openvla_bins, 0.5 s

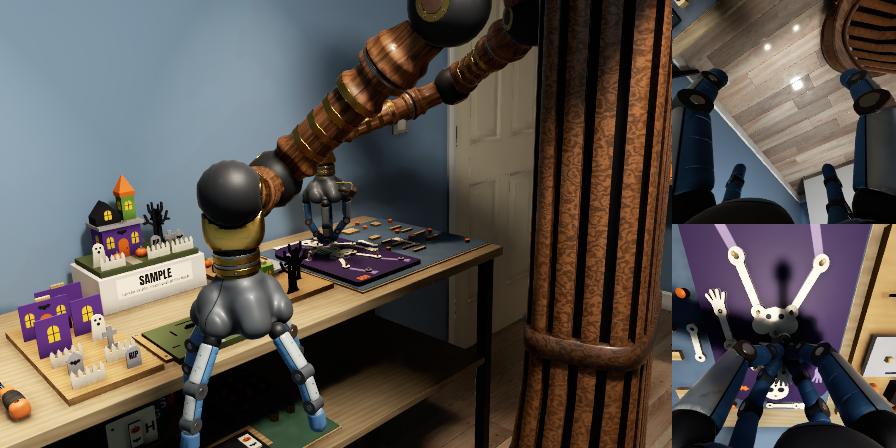R -22 36 1748, 5 97 24, -100 4 4, 7, tips 0 -13 178, 13 3 178, 2 14 178, -13 -3 178. L -117 234 818, 5 97 26, 53 -24 81, 195, tips 0 110 179, 110 0 179, 0 -110 179, -110 0 179. Base. Camera 559, -4 -97 -26

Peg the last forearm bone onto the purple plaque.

77 141 111 127 121 126 0 128 128 128 128 128 128 128 128 128 128 128 128 128 128 128 128 128 128 255 128 128 128 128 128 128 128 128 128 128 128 128 128 128 128
